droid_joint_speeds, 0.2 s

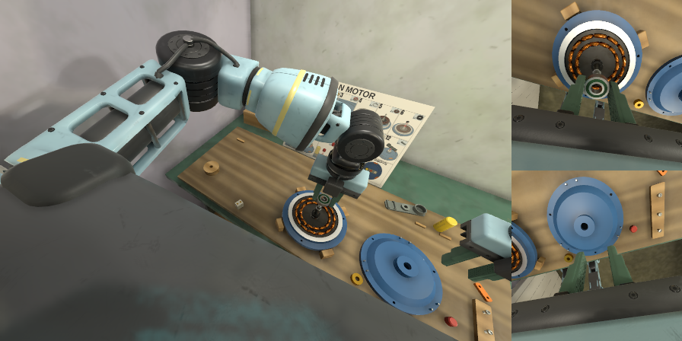R joints 105 63 -92 126 -89 90 -107, 367 -276 189, -1 0 -100, -18 -98 0, 32. L joints 112 10 -105 96 98 -76 82, 418 -8 158, 0 1 -100, -2 -100 -1, 33. Torso joints 494. Base. Camera 113 36 573, 57 30 -77, 46 -89 0

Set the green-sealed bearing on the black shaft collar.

[0.00, 0.00, 0.00, 0.00, 0.00, 0.00, 0.00, 0.71, -0.11, -0.02, -0.07, -0.04, -0.11, 0.08, 0.00, 0.99, 0.000, 0.000, 0.000, 0.00]
